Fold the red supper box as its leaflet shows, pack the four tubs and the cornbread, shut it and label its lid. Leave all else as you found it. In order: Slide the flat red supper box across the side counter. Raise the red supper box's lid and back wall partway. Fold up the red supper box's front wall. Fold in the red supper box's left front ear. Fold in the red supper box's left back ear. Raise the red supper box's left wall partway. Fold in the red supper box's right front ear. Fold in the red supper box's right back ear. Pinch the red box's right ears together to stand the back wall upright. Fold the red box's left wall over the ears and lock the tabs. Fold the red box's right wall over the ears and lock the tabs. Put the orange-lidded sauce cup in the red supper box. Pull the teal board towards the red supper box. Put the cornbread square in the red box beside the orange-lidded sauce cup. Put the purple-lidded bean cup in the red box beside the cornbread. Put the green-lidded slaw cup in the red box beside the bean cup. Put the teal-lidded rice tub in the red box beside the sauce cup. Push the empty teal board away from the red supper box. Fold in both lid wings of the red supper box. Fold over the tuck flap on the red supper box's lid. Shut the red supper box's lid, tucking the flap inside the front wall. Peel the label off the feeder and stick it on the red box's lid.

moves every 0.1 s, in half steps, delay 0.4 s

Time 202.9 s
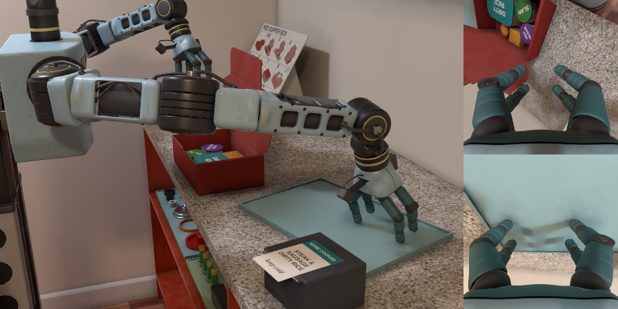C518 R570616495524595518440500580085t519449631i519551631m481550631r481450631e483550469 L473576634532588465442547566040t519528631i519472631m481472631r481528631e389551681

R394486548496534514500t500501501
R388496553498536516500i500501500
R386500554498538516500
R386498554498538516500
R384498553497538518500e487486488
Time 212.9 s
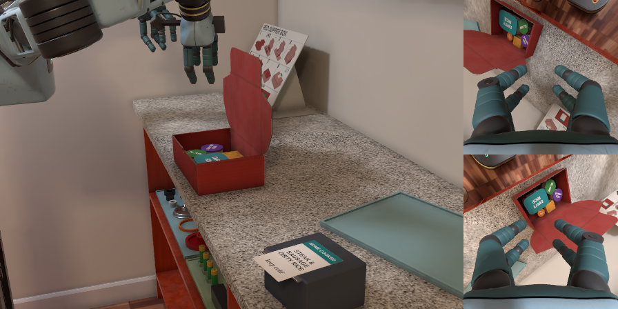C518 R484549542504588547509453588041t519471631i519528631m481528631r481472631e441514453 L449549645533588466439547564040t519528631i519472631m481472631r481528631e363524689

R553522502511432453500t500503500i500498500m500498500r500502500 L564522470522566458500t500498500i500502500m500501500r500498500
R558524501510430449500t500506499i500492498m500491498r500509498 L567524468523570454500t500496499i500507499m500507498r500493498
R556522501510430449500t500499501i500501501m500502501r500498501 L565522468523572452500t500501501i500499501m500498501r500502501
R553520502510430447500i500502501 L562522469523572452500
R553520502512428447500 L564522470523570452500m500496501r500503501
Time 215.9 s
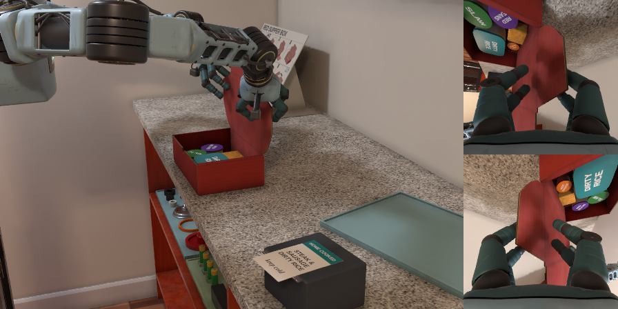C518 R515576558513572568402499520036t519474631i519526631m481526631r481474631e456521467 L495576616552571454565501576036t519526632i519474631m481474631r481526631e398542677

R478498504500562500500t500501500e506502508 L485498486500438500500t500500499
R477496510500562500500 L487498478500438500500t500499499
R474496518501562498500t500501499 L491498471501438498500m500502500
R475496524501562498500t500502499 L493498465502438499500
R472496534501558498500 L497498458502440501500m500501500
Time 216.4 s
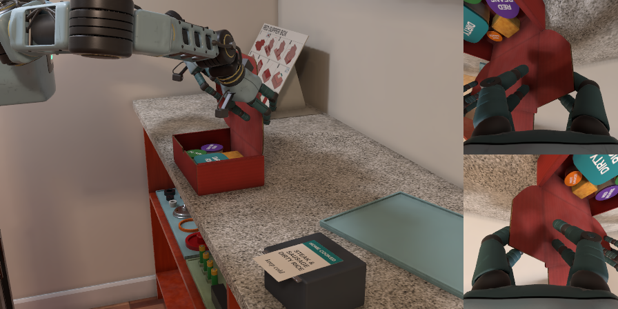C518 R512577557542572555421500562037t519473632i519526631m481527631r481474631e452518462 L492576615567572483524501597036t519527632i519474631m481473631r481526631e398541677

R471496538501552498500t500504499 L498498454500448500500
R478498529501534498500t500503499i500498499m500498499r500502499 L499498466500466500500t500496499
Rt500506498i500493498m500493498r500508498 L497498481t500495499
Rt500508498i500488497m500491498r500516496 L496498493t500497499i500502499m500501500r500496499
R496492501499500502500t500508498i500488497m500491498r500519495 L493496496t500496499i500508498m500505499r500490498
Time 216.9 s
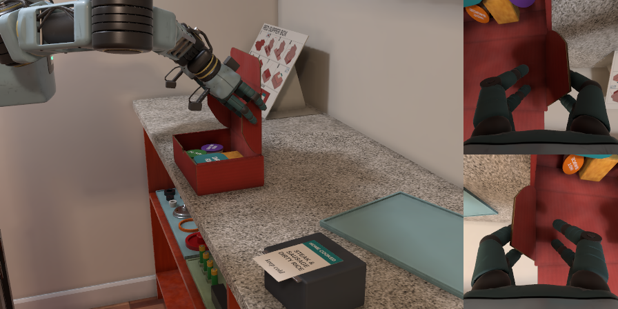C518 R508576561563572530457500590039t519471631i519526631m481526631r481474631e458517470 L491576609568571515478500598039t518529631i519474631m481476631r481526631e411545667

R495462488498490501500t500505499i500494498m500495499r500515496 L472478503499504502500t500494499i500511497m500509498r500485496
R498430470495476505500t500500501i500501501m500499500r500510498 L450460507500510500500m500507498
R508414448488450513500t500497501i500505502m500503501r500505499 L429454503502516492500t500497499i500504499m500503499r500489497
R520416433482428522500t500500501i500503502m500501501r500504499 L421460495505520481500t500498500m500501501r500493499
R534424428475414524500t500502500i500502501m500501501r500502500 L424478481509522467500i500499501m500499501r500499500
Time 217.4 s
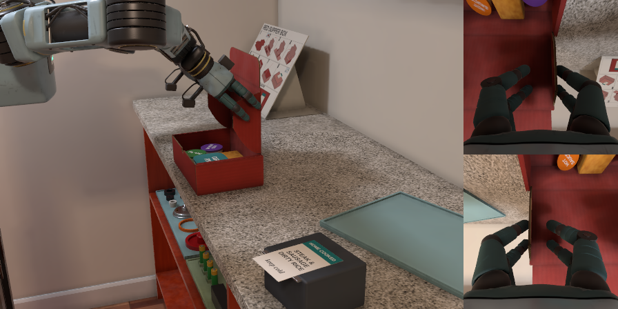C518 R506576563566571524467499594021t519477629i519515628m481516629r481475631e462517477 L491576606567571523468500595033t518527631i519478630m481479630r481530632e416546659

R546432438469408523500t500498501i500509502m500509502r500492502e489480493 L441496467510524457500t500502501i500490502m500490502r500507502
R561446467459408512500r500492501e526468540 L478518452508522455500t500503501i500490502
R573458497452410500500i500507501m500507501r500493501e553460581 L513532444505520458500
R581470522446414485500t500499500e562460608 L539542442505516460500
R584476535442416476500 L552544446504516462500
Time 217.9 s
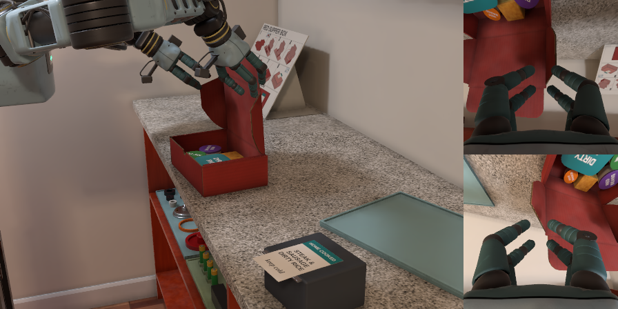C518 R509559550541583538428504570025t519477631i519518630m481518630r481482630e451514462 L476567605579559515481501598024t518523630i519483629m481484630r481519630e409545668

R577480552441420472500 L562546455504514462500m500499500
R562482571448426471500 L565544468503512466500e516524465
R524488596462450479500 L546532482502508476500
R487494615481474487500 L522516494
R459498628e505488595
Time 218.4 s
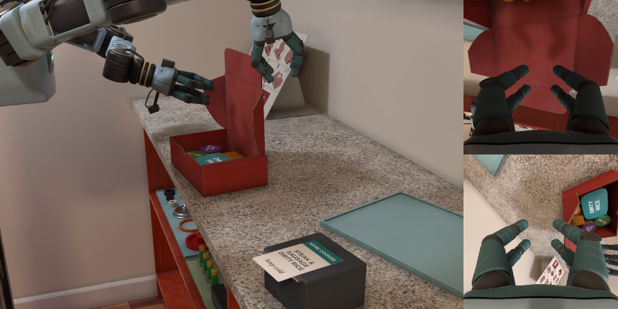C518 R527552551523595523403523503036t519474631i519526631m481526631r481474631e461506479 L482574592595530506494501600036t518526631i519474631m481475631r481525631e410552664

R448500629e502492598
R446500628e496496600
R453502620e492504599
R467502582500498500500
R481502538
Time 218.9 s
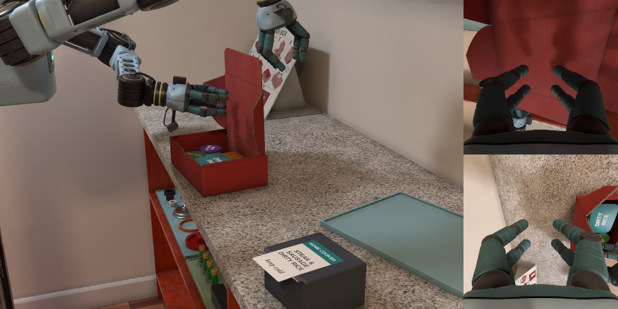C518 R529551574529595510410531469036t519474631i519526631m481526631r481474631e467503504 L490579589599517502498500600036t518526631i519474631m481474631r481526631e412555659

hold
R497498497
hold
hold
R481494495501498498500 L499502496500492500500
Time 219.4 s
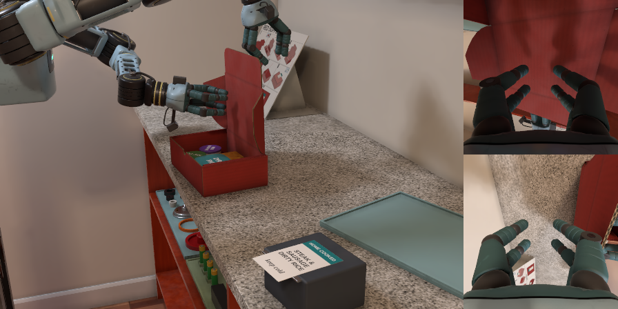C518 R522551593529595509410530469036t519474631i519526631m481526631r481474631e465502522 L490579590599517502498500600036t518526631i519474631m481474631r481526631e412555659

R464488488501494496500 L500502492500484500500
R453482483504492495500 L499502489500486500500
R449482480504490495500 L498500493500492500500
R449484482504492495500
R450490484501494496500e494482461
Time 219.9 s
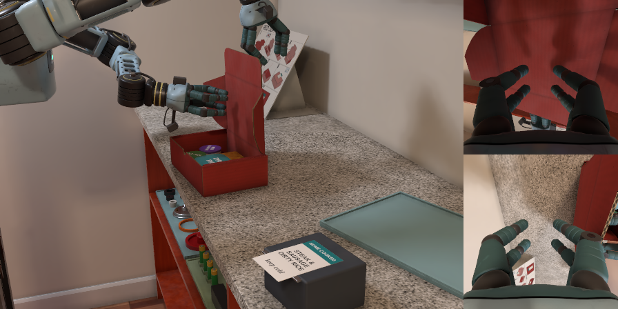C518 R520551593530595510411531468036t519474631i519526631m481526631r481474631e465502521 L491579589598517504496500600036t518526631i519474631m481474631r481526631e412556658

R451494482501496498500 L498498501
R451500481
R450502478500498500500
R450504478501500498500
R452508479
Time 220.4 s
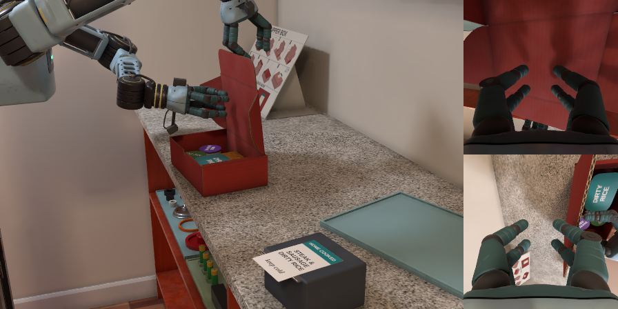C518 R510548589533593514414536464036t519474631i519526631m481526631r481474631e465498510 L491580588598517509491500600036t518526631i519474631m481474631r481526631e414558655

R454514479501500498500 Lr500501500
R455522482501500498500e494496476
R459528483501500496500i500503500m500504500 Lr500504501
R464536486502500494500
R470542488502500492500i500504501m500506501 Lr500505501
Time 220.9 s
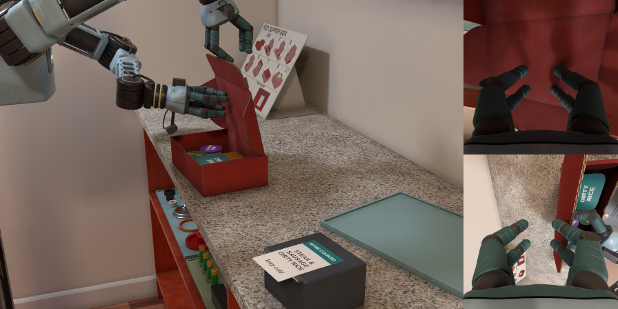C518 R499548584535592515415538463034t519474631i519524631m481524631r481474631e464495502 L490580588598517509491500600036t518526631i519474631m481474631r481524631e414558654

R483546493i500504501m500506501 Lr500506502
R494548498501500496500i500505501m500507502 L495498503499500502500r500507502
R502536501 L464500511500506516500
R506522502i500505501 L429502518499512533500r500505501
R511516505499500504500m500505501 L405500528502518546500r500500499e462464571
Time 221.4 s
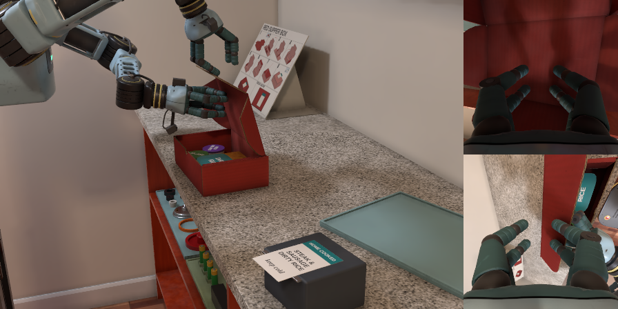C518 R491555581539590517417543464034t519474631i519524630m481523630r481474631e463495497 L490580588598517509491500600036t518526631i519474631m481474631r481523630e414558654

R518520509495500509500 L403494538505522551500r500498499
R524524511493500517500 L419484555510530556500r500497499
R527528514491500518500 L439474571512536561500
R524532511i500500501m500502500 L455466581514542564500
R518534509500500500500e507512514 L460462585514544564500
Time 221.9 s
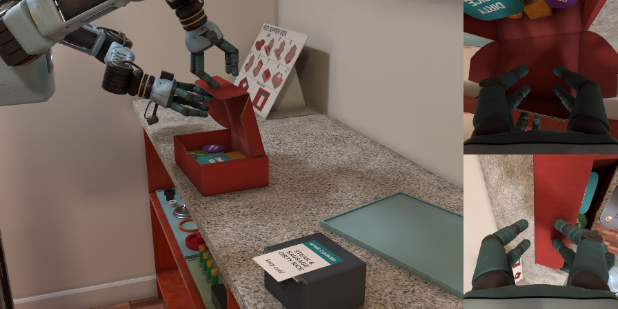C518 R492561581538591517417542464038t519474631i519528631m481528631r481474631e464498497 L478580591593537502499499600036t518526631i519474631m481474631r481529632e409555662

R510538503510500478500m500497500e502504494 L470462587513548558500
R504536499519500460500e498500483 L486466589511550551500
R499526498518498465500i500500501 L516482587504552530500
R498512499i500499500 L546498583499550510500
L566514584495548496500
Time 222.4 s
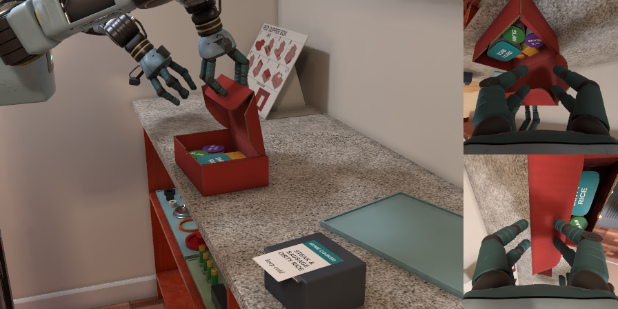C518 R497568584531594513413533463037t519474631i519527631m481530632r481474631e466502502 L465576608564575485530494595036t518526631i519474631m481474631r481526631e394535681

R502500501499500502500 L575518583492546492500
R502486499490500522500r500502500 L575518568492544490500
R501468498481500538500m500499499r500503499 L568516547493538488500
R492450498 L545510525496524491500
R485438494497500510500r500504499 L520504510
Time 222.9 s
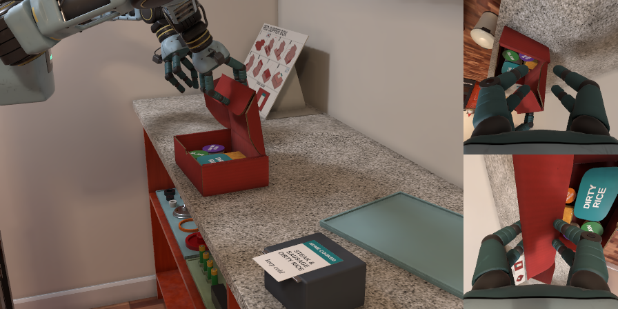C518 R497571584546586520421551466037t519474631i519526631m481527632r481472631e466501500 L472574627542584466565499576036t518526631i519474631m481474631r481526631e384529686

R490426491502500499500i500497499
R505422483504500501500i500497499e488478482
R530440450508502510500r500499500e490494454
R552464415515502514500e487514418
R564486387518504517500i500501500
